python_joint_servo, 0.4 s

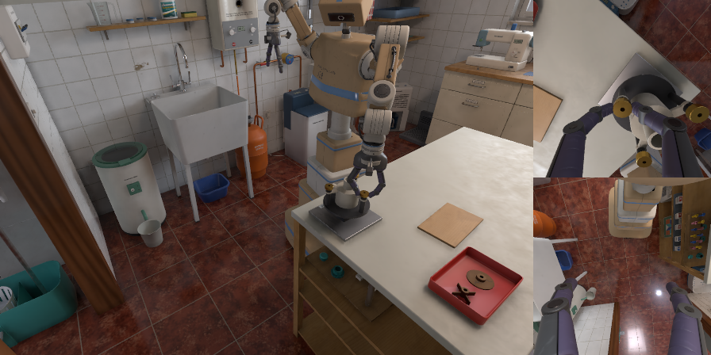R joints 147 0 -109 81 -84 58 75, 336 -83 388, 0 0 -100, 0 100 0, 126, tips 0 -74 146, 0 74 147. L joints -45 142 -29 76 -1 47 -88, 353 631 146, 0 0 -100, 77 -64 0, 21, tips 0 20 146, 0 -18 146. Torso joints 517. Base. Camera 898 1207 702, -30 -78 -55, -92 39 -5
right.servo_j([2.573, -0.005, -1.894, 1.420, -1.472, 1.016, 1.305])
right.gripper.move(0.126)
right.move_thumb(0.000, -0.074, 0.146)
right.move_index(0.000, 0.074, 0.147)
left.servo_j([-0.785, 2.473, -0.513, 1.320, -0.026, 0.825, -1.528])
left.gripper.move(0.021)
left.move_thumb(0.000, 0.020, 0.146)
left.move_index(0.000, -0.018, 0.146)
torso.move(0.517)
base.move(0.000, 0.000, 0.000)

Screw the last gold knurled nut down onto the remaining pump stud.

right.servo_j([2.569, -0.003, -1.892, 1.423, -1.471, 1.012, 1.308])
left.servo_j([-0.793, 2.472, -0.518, 1.313, -0.011, 0.830, -2.351])
left.gripper.move(0.006)
left.move_thumb(0.000, 0.008, 0.141)
left.move_index(0.000, 0.001, 0.139)
